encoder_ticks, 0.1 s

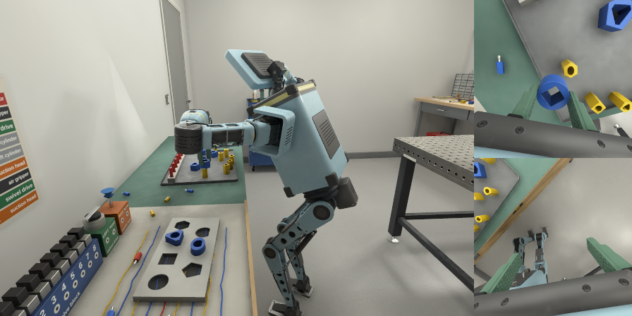R joints 160 66 -86 123 -49 114 -113, 307 -303 331, 0 0 -100, 0 -100 0, 110. L joints 125 65 -92 131 -84 91 64, 382 268 110, 0 -1 -100, -4 -100 1, 49. Torso joints 401. Base. Camera -347 1202 528, 48 -81 -33, -87 -49 -4
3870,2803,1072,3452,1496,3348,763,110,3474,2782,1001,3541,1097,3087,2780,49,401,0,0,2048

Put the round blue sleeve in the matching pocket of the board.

3871,2803,1072,3452,1496,3349,764,110,3467,2935,1016,3569,1091,3116,2641,40,401,0,0,2048
